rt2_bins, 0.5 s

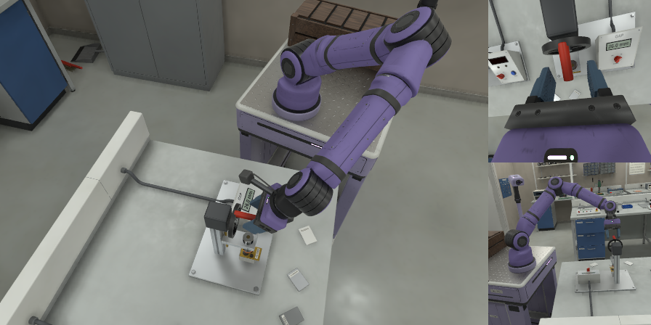R 838 54 284, 13 -55 -82, -98 -22 0, 55. Camera 1185 212 1002, -53 -29 -80, -47 88 0

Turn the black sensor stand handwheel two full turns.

0 131 117 131 128 129 128 107
